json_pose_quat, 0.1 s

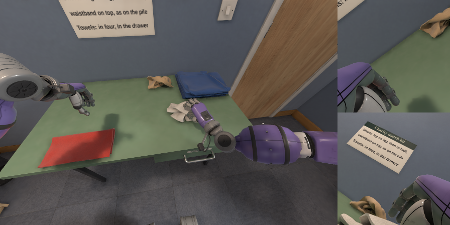R 536 -160 836, 75 24 -62, 59 19 79, 34, tips 15 22 124, 21 72 125, 4 72 126, -13 72 121. L 522 247 933, 0 0 -100, -100 0 0, 32, tips 15 -23 124, 21 -70 125, 4 -71 125, -12 -71 122. Base. Head -9 49. Camera 181 -12 1246, 65 -10 -75, -15 -99 0
{"right": {"position": [0.536, -0.160, 0.836], "rotation": [0.257, 0.530, 0.726, 0.354], "gripper": 0.034, "thumb": [0.015, 0.022, 0.124], "index": [0.021, 0.072, 0.125], "middle": [0.004, 0.072, 0.126], "ring": [-0.013, 0.072, 0.121]}, "left": {"position": [0.522, 0.247, 0.933], "rotation": [0.001, -0.706, 0.708, -0.001], "gripper": 0.032, "thumb": [0.015, -0.023, 0.124], "index": [0.021, -0.070, 0.125], "middle": [0.004, -0.071, 0.125], "ring": [-0.012, -0.071, 0.122]}, "base": [0.000, 0.000, 0.000], "head": [-0.152, 0.851]}

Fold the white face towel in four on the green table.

{"right": {"position": [0.542, -0.157, 0.839], "rotation": [0.263, 0.542, 0.718, 0.350]}, "left": {"thumb": [0.015, -0.024, 0.124]}}
